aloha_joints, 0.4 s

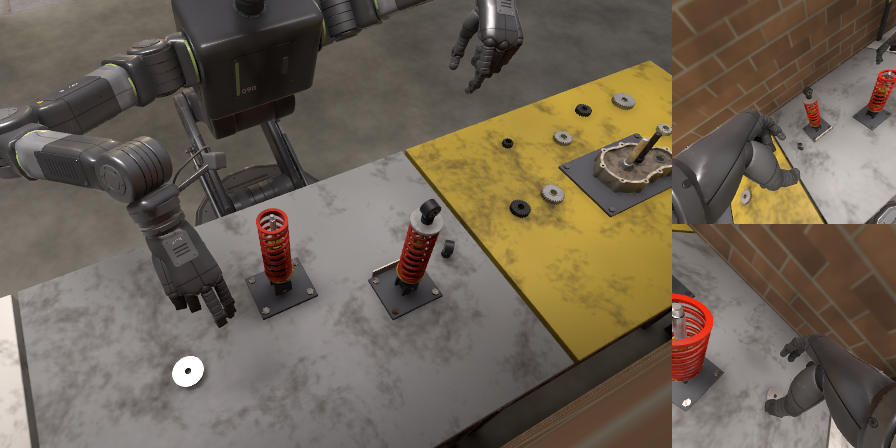R joints 124 58 -90 92 -97 74 -151, 609 -310 179, 1 -1 -100, 99 12 0, 72, tips 15 3 125, 24 90 126, 6 90 125, -10 41 66, -22 39 59. L joints 145 50 -89 88 110 -83 35, 523 199 349, -7 -25 -97, -97 26 0, 33, tips 15 -14 125, 15 -79 125, 6 -44 74, -10 -40 66, -22 -39 59. Torso joints 133. Base. Camera 984 -326 831, -49 31 -81, 49 87 3
[2.532, 0.866, -1.549, 1.528, 1.926, -1.455, 0.606, 0.34, 0.015, -0.014, 0.125, 0.015, -0.079, 0.125, 0.006, -0.044, 0.074, -0.010, -0.040, 0.066, -0.022, -0.039, 0.059, 2.170, 1.009, -1.563, 1.610, -1.690, 1.299, -2.638, 0.75, 0.015, 0.003, 0.125, 0.024, 0.090, 0.126, 0.006, 0.090, 0.125, -0.010, 0.041, 0.066, -0.022, 0.039, 0.059, 0.133, 0.000, 0.000, 0.000]

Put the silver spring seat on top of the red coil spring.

[2.532, 0.866, -1.549, 1.527, 1.926, -1.456, 0.605, 0.34, 0.015, -0.014, 0.124, 0.015, -0.079, 0.125, 0.006, -0.044, 0.074, -0.010, -0.040, 0.065, -0.021, -0.039, 0.059, 2.023, 1.083, -1.594, 1.522, -1.749, 1.141, -2.696, 0.75, 0.015, 0.003, 0.125, 0.024, 0.090, 0.126, 0.006, 0.090, 0.125, -0.010, 0.040, 0.065, -0.021, 0.039, 0.059, 0.133, 0.000, 0.000, 0.000]
